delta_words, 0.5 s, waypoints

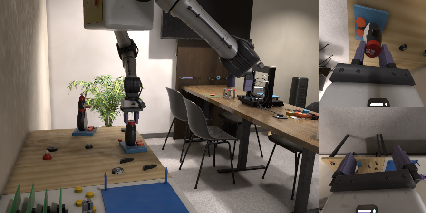R 358 188 1312, 0 100 0, 45 0 -89, 94. L -123 380 1380, -1 100 0, -92 -1 -38, 37. Base. Camera 1323, 1 22 98, 100 -4 0

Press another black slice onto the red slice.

R up 1 L up 6 away 2 ccw 1 open 15 B500500500
